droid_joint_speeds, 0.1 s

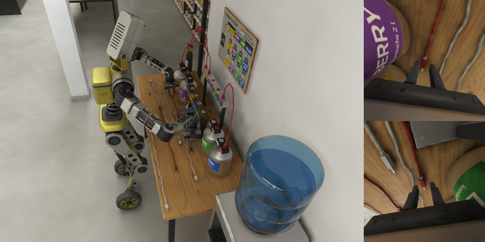R joints 63 47 -88 93 59 -86 -40, 439 -294 40, 0 -29 -96, 100 1 0, 29. L joints 50 59 -75 103 59 -72 -43, 423 296 39, 14 4 -99, -99 -1 -14, 26. Torso joints 435. Base. Camera 65 -1419 1321, 19 72 -67, 97 -22 4

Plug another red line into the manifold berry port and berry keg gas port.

[-0.07, -0.07, -0.02, -0.14, -0.05, 0.10, -0.03, 0.73, -0.06, -0.07, -0.03, -0.12, -0.05, 0.09, -0.02, 0.76, 0.000, 0.000, 0.000, 0.00]
